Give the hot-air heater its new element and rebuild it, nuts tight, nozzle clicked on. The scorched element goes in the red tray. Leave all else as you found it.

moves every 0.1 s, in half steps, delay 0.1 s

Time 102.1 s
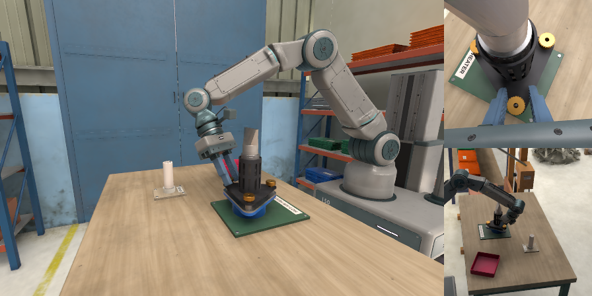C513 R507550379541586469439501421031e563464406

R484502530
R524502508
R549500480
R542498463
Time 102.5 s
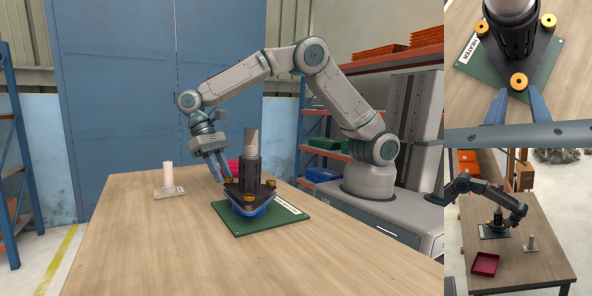C513 R503550385541586468438500421030e561465408

R516498470
R479498492
R457502517
R460502530
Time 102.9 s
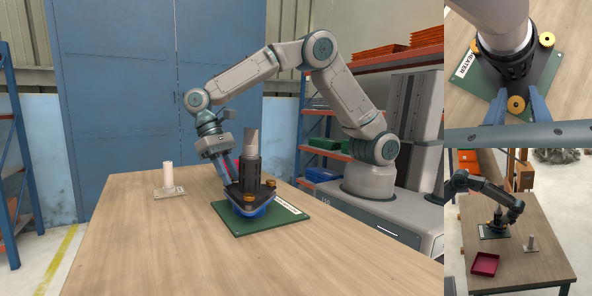C513 R507550379541586469439501421031e563464406

R487502528499502501500
R522500507
R543498483
R536500468
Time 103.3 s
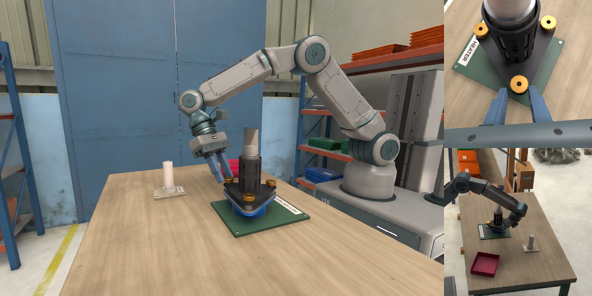C513 R505550383540586468438500422030e563463407

R510498475
R478498493
R457502517
R464502529
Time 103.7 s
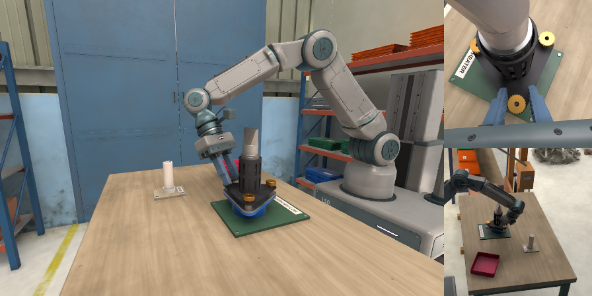C513 R507550379540586468438500422030e563464406

R489502526
R522500507
R545498484
R537500469
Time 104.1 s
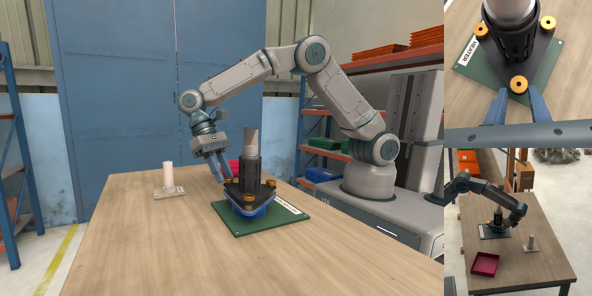C513 R505550383540586468438500422030e564463408

R509498474
R484498488
R474502504
R479500513
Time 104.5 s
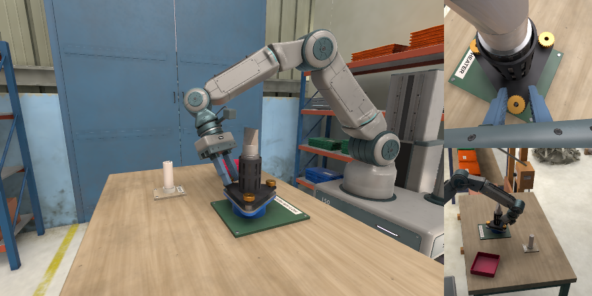C513 R507550379541586468438500422031e564463406

R491498511
R501498507
R504498504
hold
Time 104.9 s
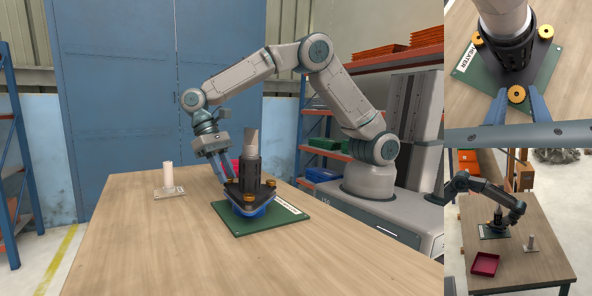C513 R505549381541586468438500422029e562464407

hold
R500500500500500500488
hold
hold
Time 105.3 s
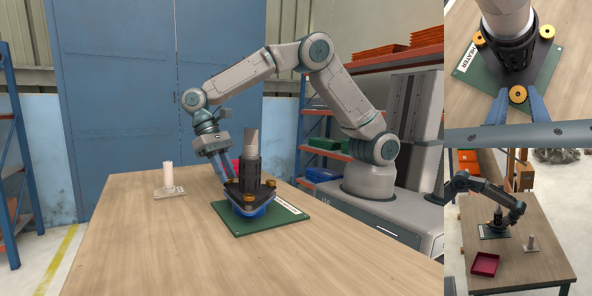C513 R505549382540586468438500422023e563464407

hold
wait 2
R500498500500484500500
R500496500500468500500
R500496500500462500500
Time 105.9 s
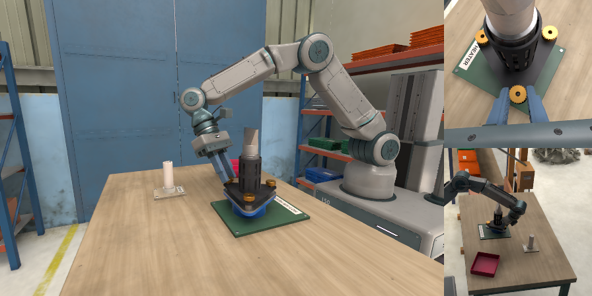C513 R505549382543586471444500417023e562465407

R500496500500464500500
R500496500500478500500
hold
hold
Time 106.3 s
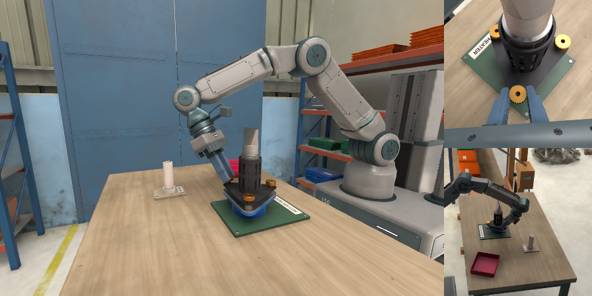C513 R505548382548586481462500408023e560468405

R497482505500498500500
R492472515500496500500
R496496547500494500500
R504534577500492500500
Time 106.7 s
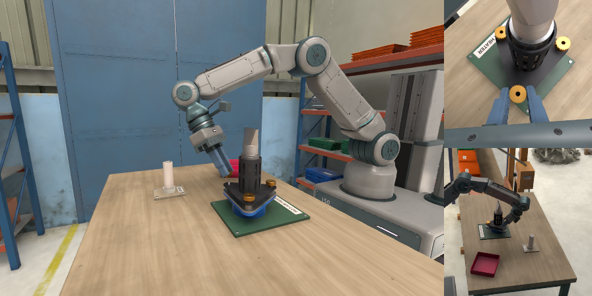C513 R505545384548586482464500407023e560467406

R508560584500492500500
R509570573500494500500
R506568543
R502558517
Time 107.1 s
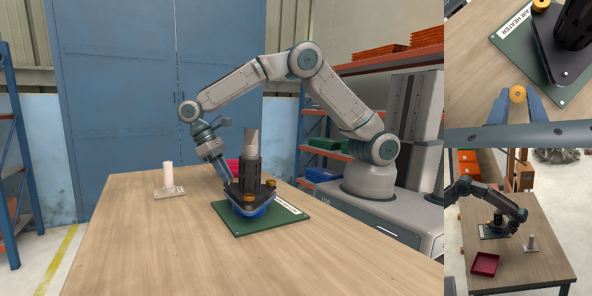C513 R506558400549586483468500405023e558469411

R501542501
R501526499
R500512500
R500504500500500500522
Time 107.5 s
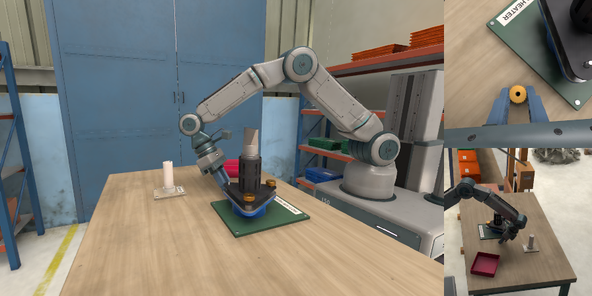C513 R507566401549586484469500405023e555472412

hold
hold
hold
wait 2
R503480500503498506500
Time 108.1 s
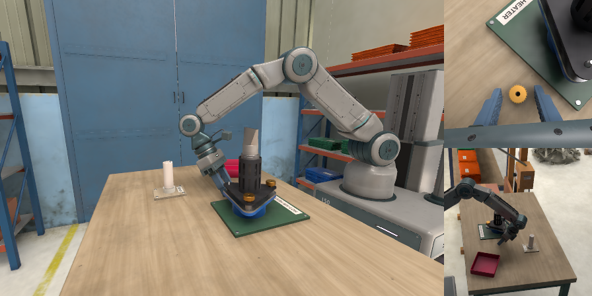C513 R506566401549586484469500405045e555472411

R510458502505494514500
R533440500510490529500
R554436500512486540500
R572444497511482549500
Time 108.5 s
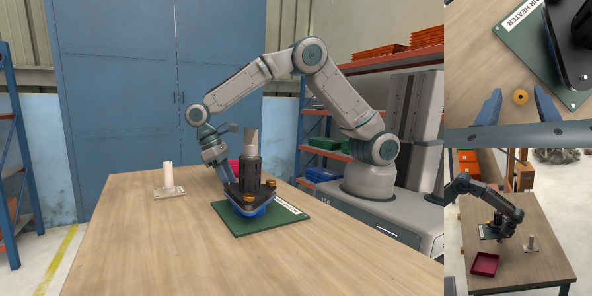C513 R509559401540591489472500404045e563463410

R578458494510480553500
R573464477510480553500
R565462458508482554500
R548462433506482554500
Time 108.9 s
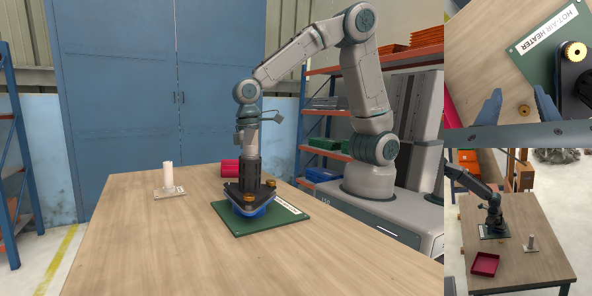C513 R525549399504600500486500401045e596444412

R532466415504482550500
R516490416502486536500
R505518431500492521500
R498536462
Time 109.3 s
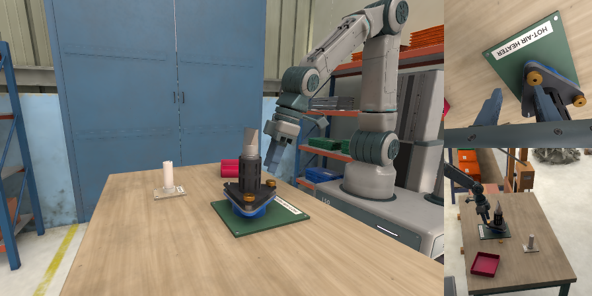C513 R532543383470595501498501400045e616439415

R495538486
R496526498500500500500
R497510500500500500466
hold
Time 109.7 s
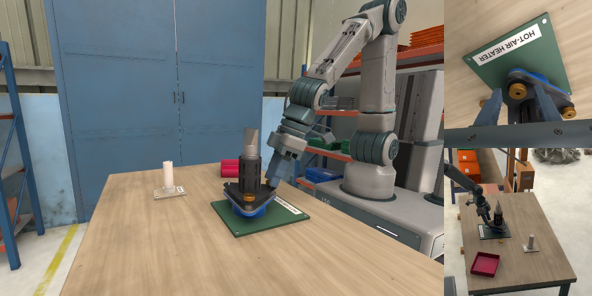C513 R531549378466594501500501400045e612440412

hold
hold
hold
hold
R500500500500484500500
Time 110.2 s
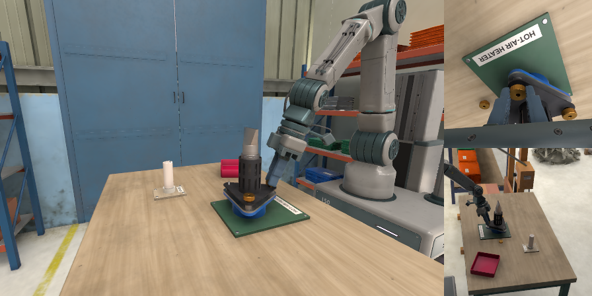C513 R532550378466594501500501400022e612440412

R500500500499468501500
R499500499499460501500
R499500499500460500500
R499500499500460500500
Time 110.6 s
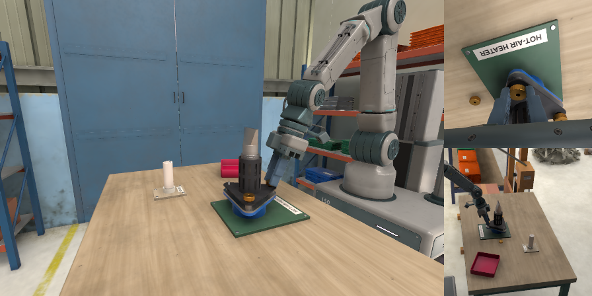C513 R532550378467594493522501402022e613439413

R499500499500460500500
R499500499500460500500
R499500499500460500500
R499500499500460500500
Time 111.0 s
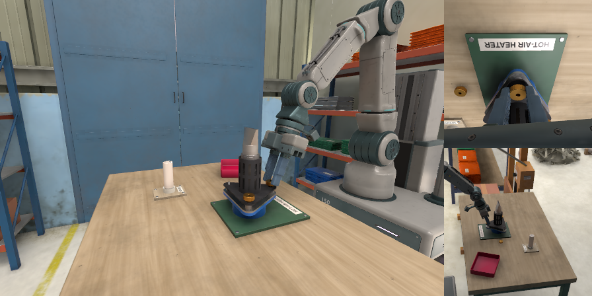C513 R532550378470594484549501413022e613439414

R499500499500462500510
R499500499500476500507
hold
R500500500500498500500
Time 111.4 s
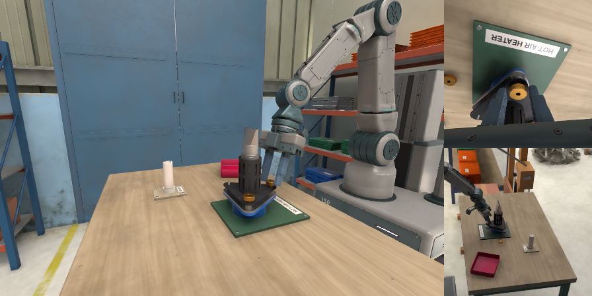C513 R531550377474594478566501425028e611439415

R500500503500500500500
R495500507500510500500
R498502513500518500500
R512502519500520500500
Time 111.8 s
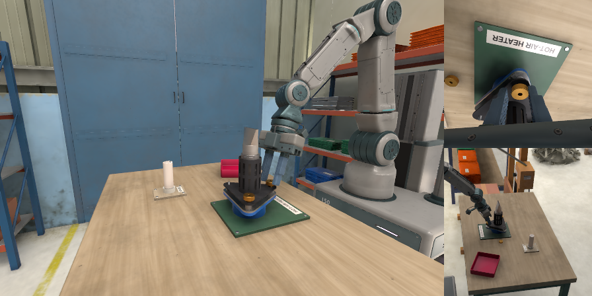C513 R531550378473594479563501423029e611439415

R527502524500522500500
R526500509500524500500
R512500484500524500500
R478502466501522499500
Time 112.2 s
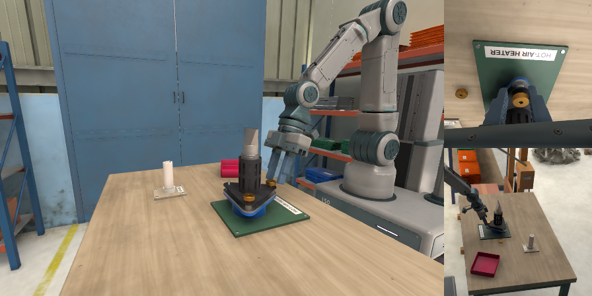C513 R535549380470594483550500413029e616439416

R449502467501520499500
R454502488500514500500
R482500516499510501500
R525498534
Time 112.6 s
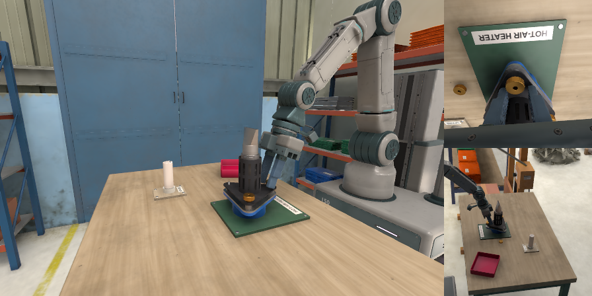C513 R528550376468594488538501408029e610440413

R552498528
R548498511
R518498487
R475502469
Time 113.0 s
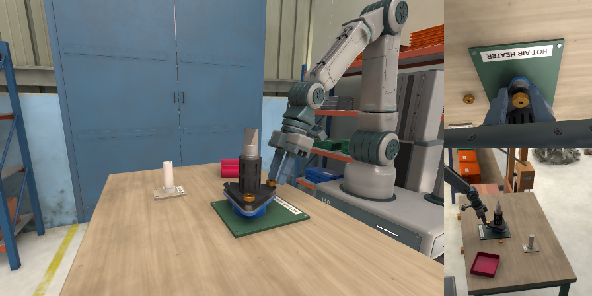C513 R536549379468594487537500407029e616439416

R448502472
R452502489
R481502515
R524498532
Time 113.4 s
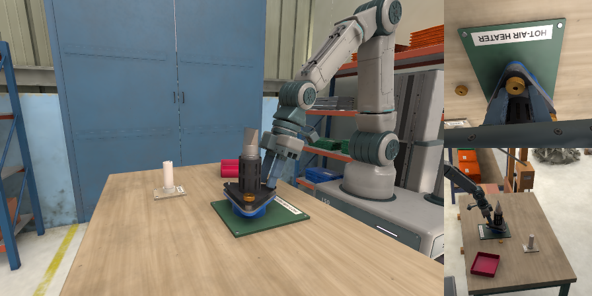C513 R528550376468594488537501407029e610440413

R555498529
R548498511
R518498487
R475502469501500499500
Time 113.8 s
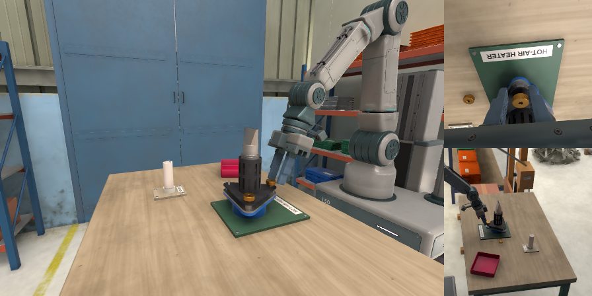C513 R536549379468594487537500407029e616439416

R448502472
R452502489
R481502515
R524498532
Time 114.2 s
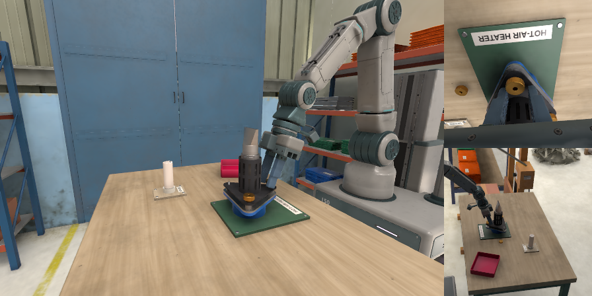C513 R528550376468594488537501407029e610440413

R554498530
R548498511
R518498487
R475500469
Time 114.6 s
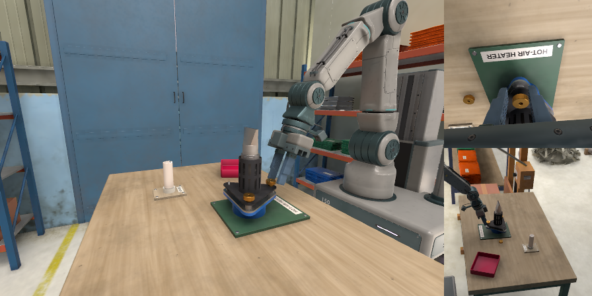C513 R536549378468594488537500407029e616439415

R448502472
R452502489
R481502515
R524498532
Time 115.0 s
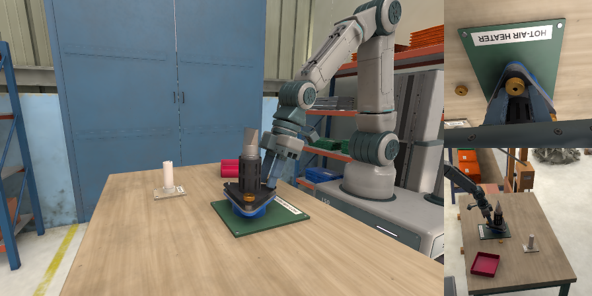C513 R528550376468594488537501407029e610440413

R554498530
R548498511
R518498487
R476502470
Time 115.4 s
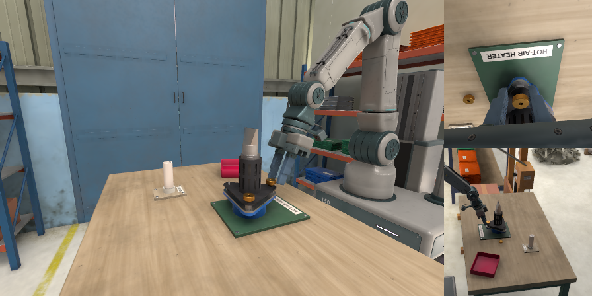C513 R536549379468594488537500407029e616439416

R448502474
R454502490
R482500513
R521498529
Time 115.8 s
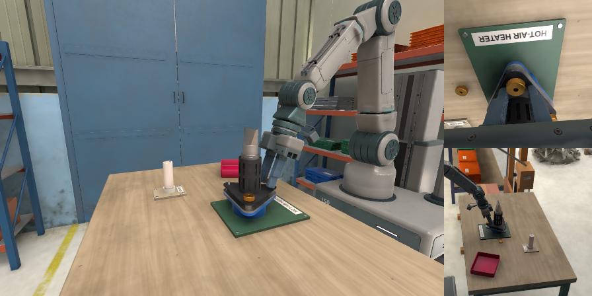C513 R528550376468594488537501407029e610440413

R545500524
R539500508
R515498487
R477502472
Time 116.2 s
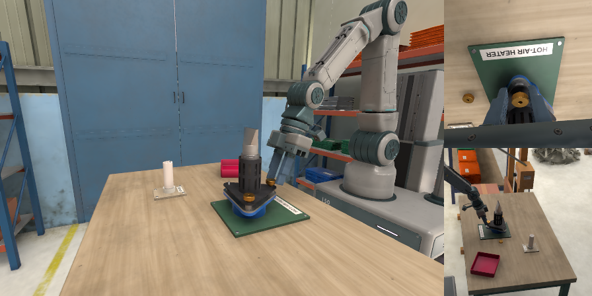C513 R535549379468594488537500407029e616439415

R455502476
R462502494
R486500515
R521498529
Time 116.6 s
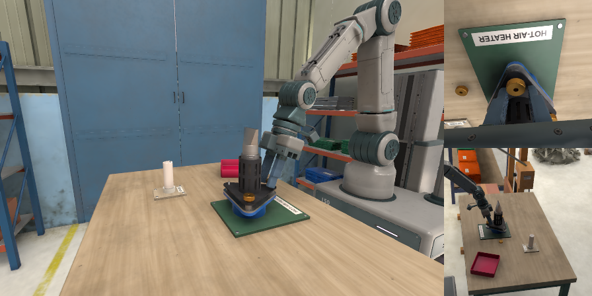C513 R528550376468594488537501407029e610440413

R545500524
R539500508
R514498485
R477500472
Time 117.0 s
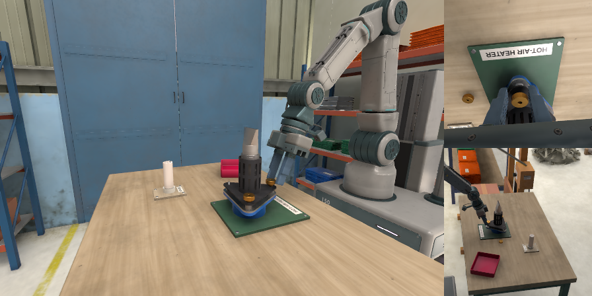C513 R535549379468594488537500407029e616439415

R455502476
R461502492
R484500515
R509498525
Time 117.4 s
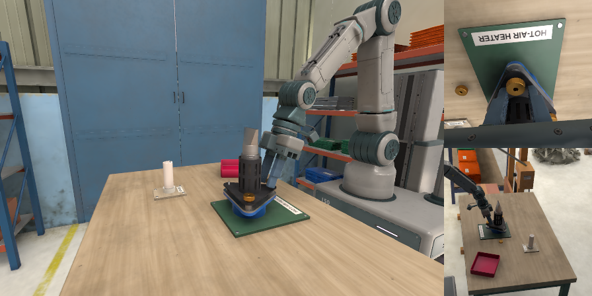C513 R528550377468594488537501407029e610440413

R520500517
R518500505
R510496499
R503496495
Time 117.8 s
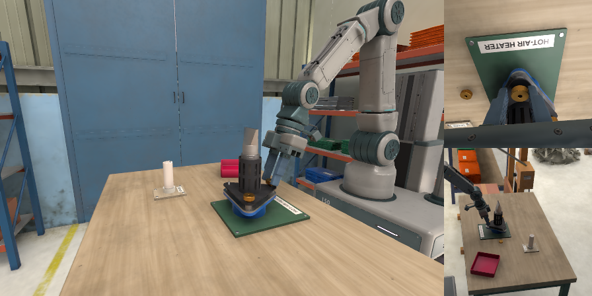C513 R531549378468594488537500407029e613439414

R502498496
hold
R500500500500500500488
hold
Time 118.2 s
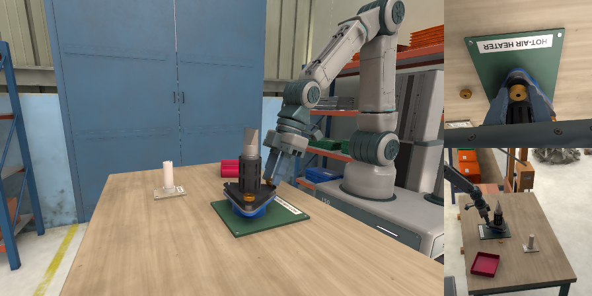C513 R532549378468594488537501407027e613439415

hold
hold
R500500500500498500500
R500498500500484500500
R499496499500470500500
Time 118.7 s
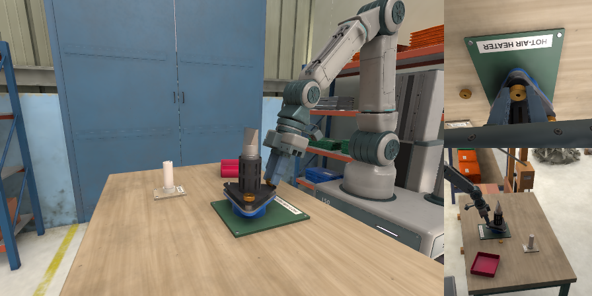C513 R532549378468594488537501407022e613439415

R499494499500464500500
R500494500500464500500
R500496500499476501500
hold
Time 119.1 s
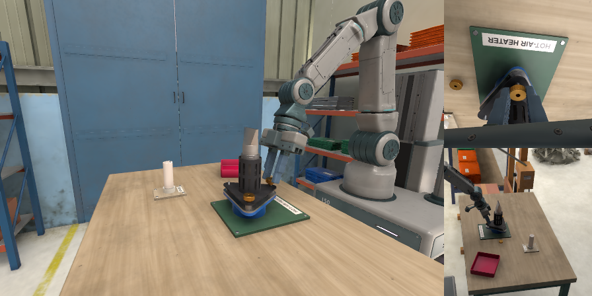C513 R532548378472594481558501419022e613439415

hold
hold
R507484502501492499500
R517470498501482499500
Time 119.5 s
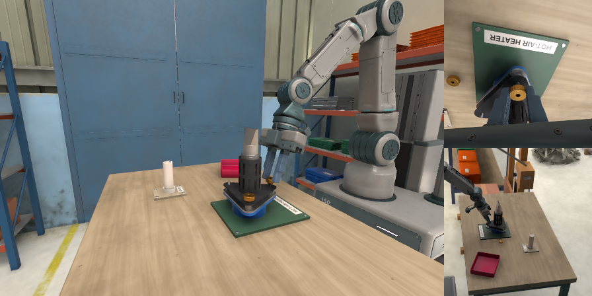C513 R531548378472594479561500421022e613439416

R538484474500464500500
R557514444500448500500
R566534424500436500500
R567540422500432500500
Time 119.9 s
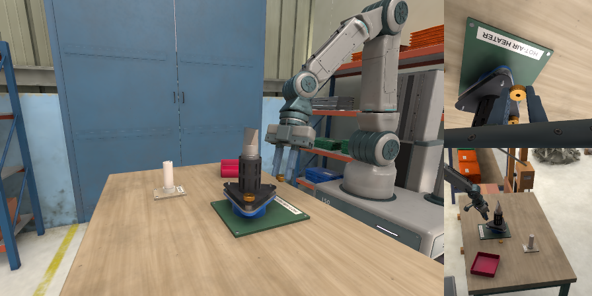C513 R539546372479594474579501438022e617439416

R561548427500444500500
R552556438499462499500
R532558461499480499500
R514554485
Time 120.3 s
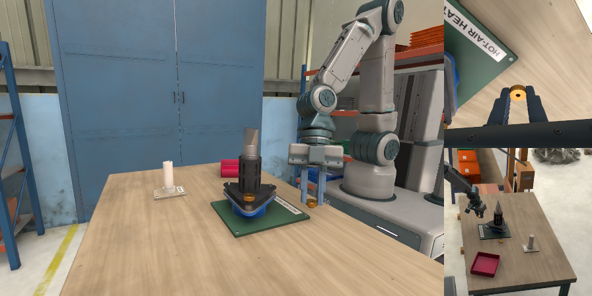C513 R553558356492594467597500476022e607441411

R501540499
R499526501
R500512500
R500504500500500500523
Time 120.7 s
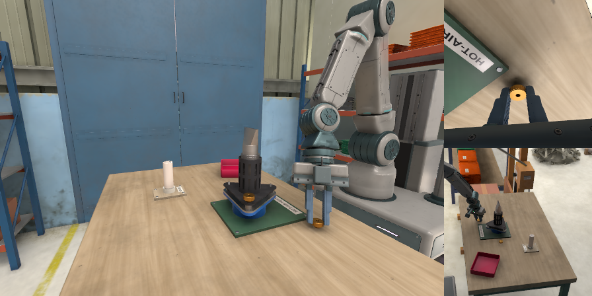C513 R553565355492594467597500477022e602442409

hold
hold
hold
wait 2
R499480499507502499500
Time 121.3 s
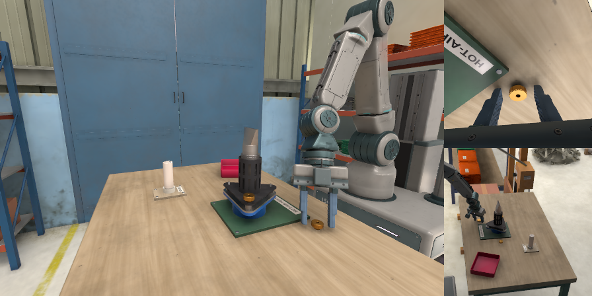C513 R553566355492594467597500477045e602442409

R493458495516508497500
R475442490527514492500
R451438485540520485500
R432448481549524483500
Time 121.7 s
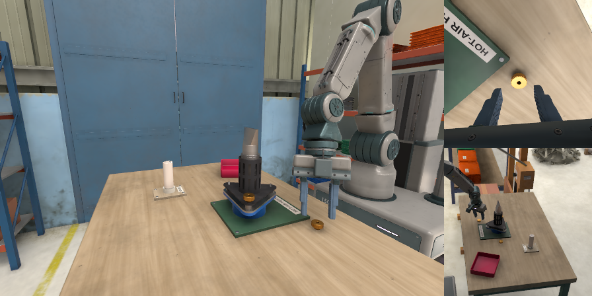C513 R551558354494597477596500472045e606441407

R426460480551528482500
R424468484551528479500
R422470494548526476500
R417470507545526473500
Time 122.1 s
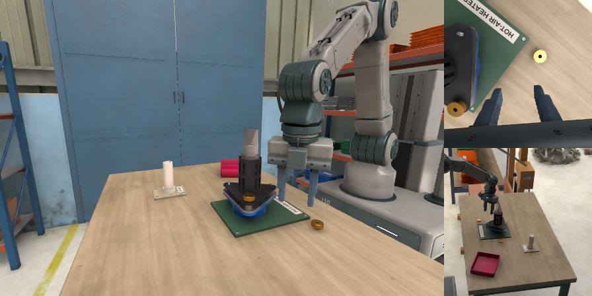C513 R536548350506599513589500454045e592449393

R414472521543524473500
R423492528531518478500
R442516531518512484500
R469532525509506492500
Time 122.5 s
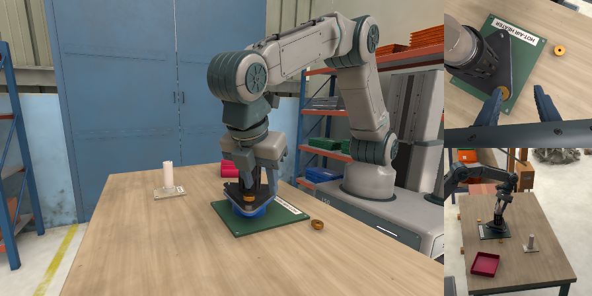C513 R519543353528588538580501440045e572467380

R489538518
R501526507
R503510503500500500467
R500502500
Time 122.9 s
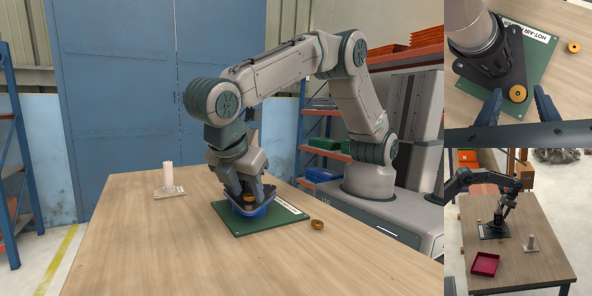C513 R515549357532585541579501438045e567472378

hold
hold
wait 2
R500502500499484499500
R499502499499468499500
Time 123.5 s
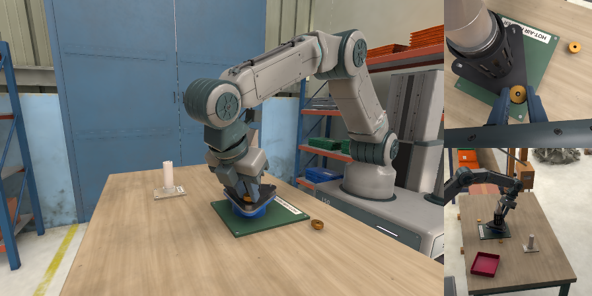C513 R515549357532585541579501438022e567472378

R499502499499460499500
R499502499499458499500
R499502499499458499500
R499502499499460499500
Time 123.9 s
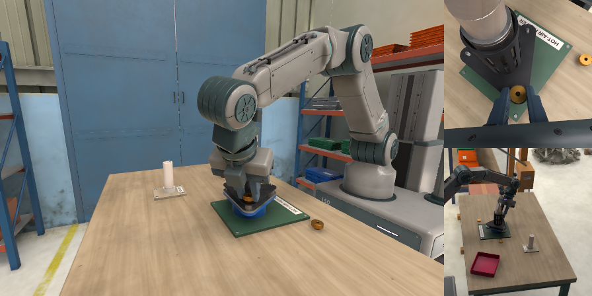C513 R515549357520585548592500460022e570470378

R499502499499460499500
R499502499499460499500
R499502499499460499500
R499502499499462499510
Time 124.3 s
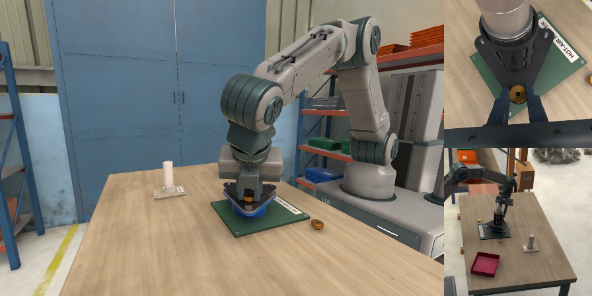C513 R515549357506585552599500489022e574466379

R499502499499476499507
hold
hold
hold
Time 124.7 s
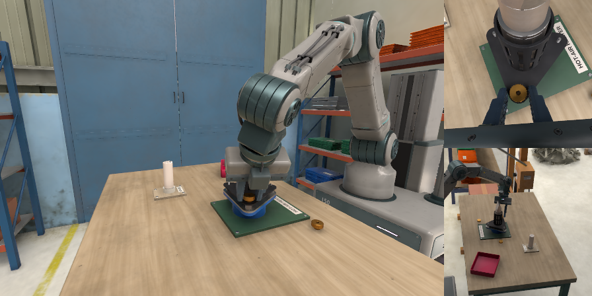C513 R515550357497586552600500507029e577463380

R493500501500508500500
R488500505500516500500
R490502519500522500500
R497502532500522500500
